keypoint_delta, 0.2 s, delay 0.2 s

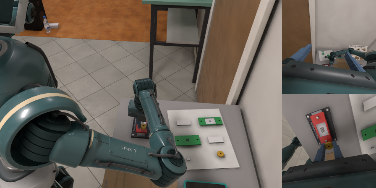R 10 796 629, 1 100 0, 99 -1 -16, 25. L -259 267 795, 94 23 -25, -26 5 -96, 110. Base. Camera 864, 0 70 71, 100 0 0

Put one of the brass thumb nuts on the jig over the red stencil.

R492506505513500498488500506 L500500500 B500500500
